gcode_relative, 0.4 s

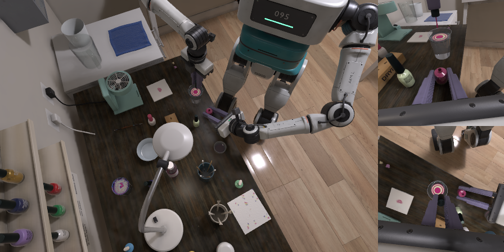R 355 -214 153, 0 0 -100, 34 94 0, 16. L 391 -136 17, -29 -81 -50, -94 34 0, 31. Base. Camera 859 44 994, -34 -22 -91, -46 89 -4

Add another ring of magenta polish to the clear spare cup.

T1 G91 G1 X30.1 Y64.7 Z-26.8 A0.0 B0.0 C0.0 S10.2
T2 G91 G1 X0.0 Y0.0 Z0.0 A0.0 B0.0 C0.0 S26.5
